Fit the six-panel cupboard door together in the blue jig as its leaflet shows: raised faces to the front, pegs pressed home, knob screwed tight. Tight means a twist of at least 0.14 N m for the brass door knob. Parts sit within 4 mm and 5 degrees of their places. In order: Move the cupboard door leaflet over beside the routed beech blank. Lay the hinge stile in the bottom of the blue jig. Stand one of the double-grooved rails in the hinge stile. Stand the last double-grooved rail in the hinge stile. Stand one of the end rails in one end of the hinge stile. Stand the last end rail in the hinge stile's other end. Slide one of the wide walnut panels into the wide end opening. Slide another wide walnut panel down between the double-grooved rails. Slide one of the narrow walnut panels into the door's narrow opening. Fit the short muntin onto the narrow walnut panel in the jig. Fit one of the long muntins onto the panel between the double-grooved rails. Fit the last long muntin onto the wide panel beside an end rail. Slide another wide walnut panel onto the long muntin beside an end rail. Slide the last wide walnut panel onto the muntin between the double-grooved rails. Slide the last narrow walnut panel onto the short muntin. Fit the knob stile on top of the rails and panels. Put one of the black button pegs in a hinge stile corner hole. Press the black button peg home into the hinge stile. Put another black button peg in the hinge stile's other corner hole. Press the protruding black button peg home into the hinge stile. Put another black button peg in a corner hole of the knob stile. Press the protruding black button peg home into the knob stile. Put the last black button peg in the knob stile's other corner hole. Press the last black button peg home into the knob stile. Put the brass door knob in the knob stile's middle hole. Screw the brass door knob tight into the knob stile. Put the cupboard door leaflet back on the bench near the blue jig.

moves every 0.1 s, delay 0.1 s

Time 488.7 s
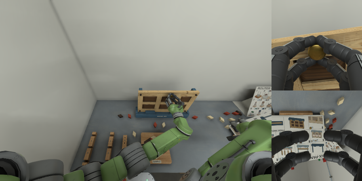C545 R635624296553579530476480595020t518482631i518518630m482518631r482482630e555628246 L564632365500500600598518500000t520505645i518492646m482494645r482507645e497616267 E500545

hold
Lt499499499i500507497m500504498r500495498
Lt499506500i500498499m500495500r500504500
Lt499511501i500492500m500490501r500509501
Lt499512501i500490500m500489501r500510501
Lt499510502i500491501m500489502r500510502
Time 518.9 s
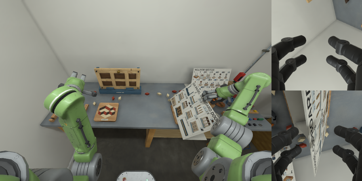C545 R629633360474591532404472501055t518464647i518536647m482536646r482464647e594599288 L422580343458539582461574445034t518525646i518475646m482475647r482525647e448626262 E500545

R496518509
R494518506
R493516504
R495510502
hold
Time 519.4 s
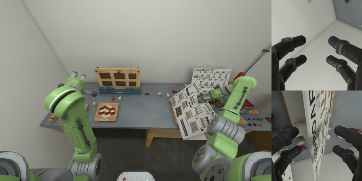C545 R627643365474592531404473500055t518464647i518536647m482536646r482464647e593604290 L422580343458539582461574445034t518525646i518475646m482475647r482525647e448626261 E500545

hold
hold
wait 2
R498498498
hold
hold
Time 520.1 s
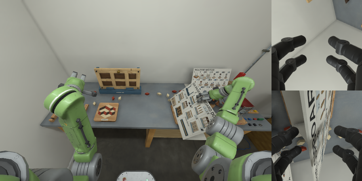C545 R627644365475592531404473501055t518464647i518536647m482536646r482464647e592604290 L422580343458539582461574445034t518525646i518475646m482475647r482525647e448626261 E500545

hold
Rt500505500i500495500m500495500r500505500
hold
Rt500505500i500495500m500495500r500505500
Rt500505500i500494500m500495500r500506500
Rt500505500i500494500m500495500r500506500
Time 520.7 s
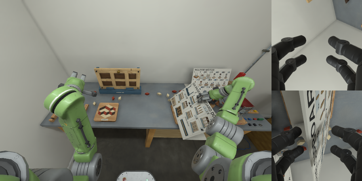C545 R627644365475592531404473501046t518469647i518531647m482531647r482469647e592604290 L422580343458539582461574445034t518525646i518475646m482475647r482525647e448626261 E500545

Rt500505500i500494500m500495500r500506500
Rt500505500i500494500m500495500r500506500
Rt500505500i500494500m500495500r500506500
Rt500505500i500494500m500495500r500506500
Rt500505500i500494500m500495500r500506500
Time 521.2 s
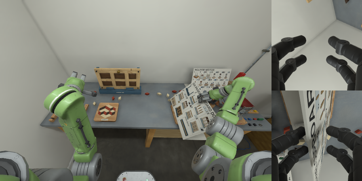C545 R627644365475592531404473501029t518477647i518522647m482524647r482478647e592604290 L422580343458539582461574445034t518525646i518475646m482475647r482525647e448626261 E500545

Rt500505500i500494500m500495500r500506500
Rt500505500i500494500m500495500r500506500
Rt500505500i500494500m500495500r500506500
Rt500505500i500494500m500495500r500506500
Rt500505500i500494500m500495500r500506500
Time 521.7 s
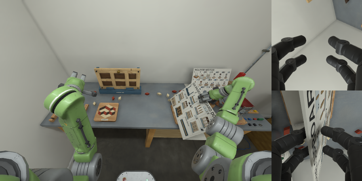C545 R627644365475592531404473501013t518485647i518514647m482517647r482486647e592604290 L422580343458539582461574445034t518525646i518475646m482475647r482525647e448626261 E500545

Rt500505500i500494500m500495500r500506500
Rt500505500i500494499m500495500r500502499
Rt500505500i500498499m500495500r500501499
Rt500505500i500499499m500495500
Rt500501500m500495500
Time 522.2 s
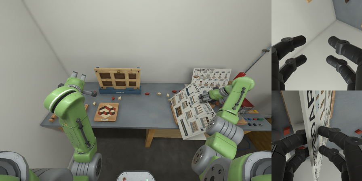C545 R627644365475592531404473501001t518492647i518509647m482510647r482489647e592604290 L422580343458539582461574445034t518525646i518475646m482475647r482525647e448626261 E500545

Rt500501499i500498499m500497500r500502499
Rt500511494i500483492m500487493r500516493
Rt500521489i500471483m500475484r500529484
Rt500527484i500463475m500467476r500537476
Rm500468478
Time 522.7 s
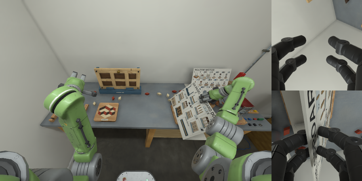C545 R627644365474592531404473501000t518495646i518508646m482505645r482492646e592604290 L422580343458539582461574445034t518525646i518475646m482475647r482525647e448626261 E500545

hold
Rt500524485
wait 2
R493495498501500497500
R487492498500500495500
R484491499500500494500
R484492499500500493500
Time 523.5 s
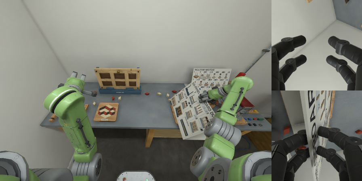C545 R625643365477592531403476501000t518495646i518508646m482505645r482492646e589606289 L422580343458539582461574445034t518525646i518475646m482475647r482525647e448626261 E500545

R485492499500500494500
R485492499500500494500
R486492499500499494500
R485492499500499494500
R483491499500500494500
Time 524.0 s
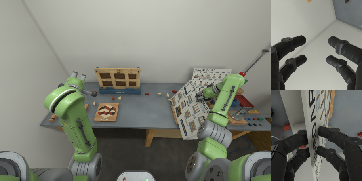C545 R618640365488594531401487501000t518495646i518507646m482505645r482492646e582609288 L422580343458539582461574445034t518525646i518475646m482475647r482525647e448626261 E500545

R481490499500500493500
R480491498500500492500
R480492499500500492500
R479492499500500492500
R481490499500500493500
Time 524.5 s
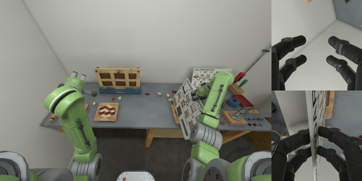C545 R609636365501595531400501501000t518495646i518507646m482505645r482492646e574612287 L422580343458539582461574445034t518525646i518475646m482475647r482525647e448626261 E500545

R485486499500500495500
R491480499499500497500
R496474499500500498500
R498473498
R499482498t500525484m500469479
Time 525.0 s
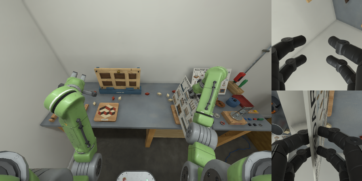C545 R603628366509595531400509501000t518495646i518507646m482505645r482492646e570610287 L422580343458539582461574445034t518525646i518475646m482475647r482525647e449626261 E500545

R499492498
hold
hold
R499498489
R499498479
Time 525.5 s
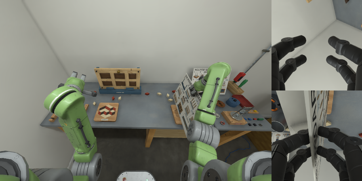C545 R603624365509595531400509501000t519495646i518507646m482505645r482492646e570607288 L422580343458539582461574445034t518525646i518475646m482475647r482525647e448626261 E500545

R499498474
R499498476
R499498484e497497490
hold
hold
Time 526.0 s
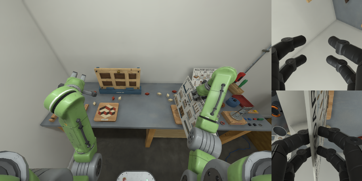C545 R603623356509594532400509501000t519495646i518507646m482505645r482492646e568609280 L422580343458539582461574445034t518525646i518475646m482475647r482525647e448626262 E500545

R499500500499500500500
hold
hold
hold
hold
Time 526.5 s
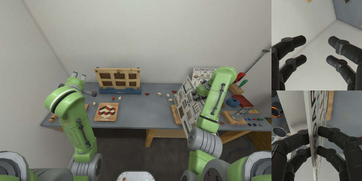C545 R603624355509595531400509501000t519495646i518507646m482505645r482492646e568608279 L422581343458540582461574445034t518525646i518475646m482475647r482525647e448626261 E500545

hold
R500498498
hold
hold
hold
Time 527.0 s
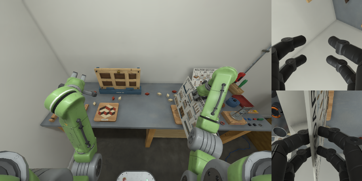C545 R603624355509595531400509501000t519495646i518507646m482505645r482492646e568608280 L422581343458539582461574445034t518525646i518475646m482475647r482525647e448626261 E500545

Rm500470480
B499499501
B498496506
B495491513
B492485521
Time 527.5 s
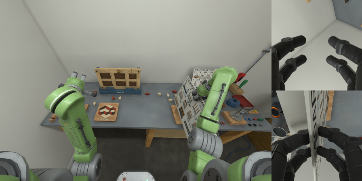C545 R603624355509595531400509501000t519495646i518507646m482505645r482492646e568608279 L422581343458540582461574445034t518525646i518475646m482475647r482525647e449626261 E500545

B490480527
B488475533
B485470540
B483466546
B482461552
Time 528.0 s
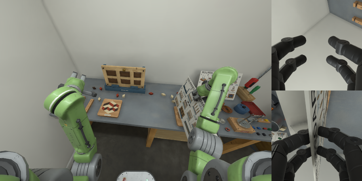C545 R603624355509595531400509501000t519495646i518507646m482505645r482492646e569608279 L422581343458540582461574445034t518525646i518475646m482475647r482525647e449626261 E500545

B480457558
B478453563
B477450568
B476447571
R501499498 B475444575
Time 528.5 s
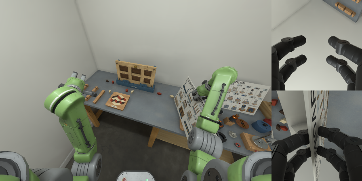C545 R603624355509595531400509501000t519495646i518507646m482505645r482492646e569608280 L422581343458540582461574445034t518525646i518475646m482475647r482525647e449627261 E500545

B474441579
B473439581
B472438583
B472437585
B472436587
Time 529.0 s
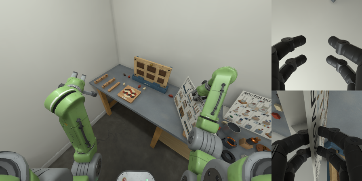C545 R603624355509595531400509501000t519495646i518507646m482505645r482492646e568608280 L422581343458539582461574445034t518525646i518475646m482475647r482525647e449627262 E500545

B472435586
B471435586
B472436585
B473437584
B473438583
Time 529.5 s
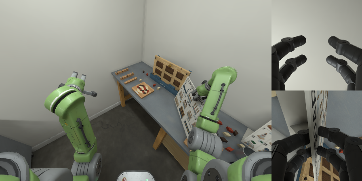C545 R603624356509595531400509501000t519495646i518507646m482505645r482493646e568608281 L422581343458539582461574445034t518525646i518475646m482475647r482525647e449627262 E500545

B473441580
B474443577
B475445573
B476448569
Rm501470481r501535476 B478452566
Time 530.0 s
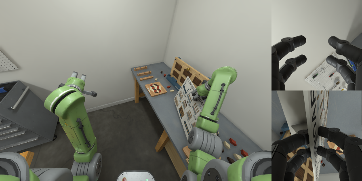C545 R603624356509595531400509501000t519495646i518507646m482505645r482492646e568608280 L422581343458539582461574445034t518525646i518475646m482475647r482525647e448627262 E500545

B480456561
B481460555
B482463549
B484468543
B487473536
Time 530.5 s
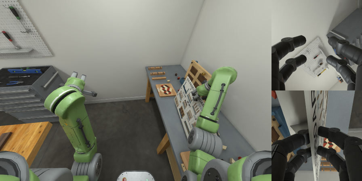C545 R603624356509595531400509501000t519495646i518507646m482505645r482493646e567608280 L422581343458539582461574445034t518525646i518475646m482475647r482525647e448627262 E500545

B489478530
B491483523
B494488517
B497493510
hold
